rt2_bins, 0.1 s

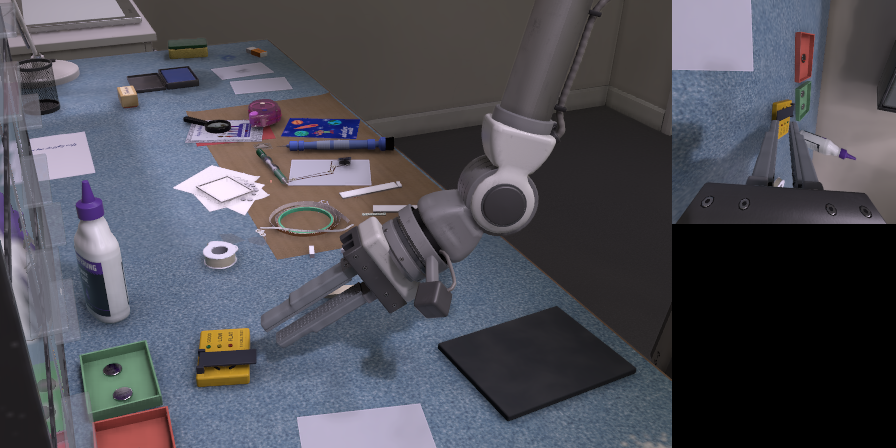R 614 293 51, 81 19 -56, 54 13 83, 14. Camera 478 870 491, 12 -87 -48, -99 -14 0

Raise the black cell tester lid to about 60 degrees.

0 130 129 124 128 128 128 209
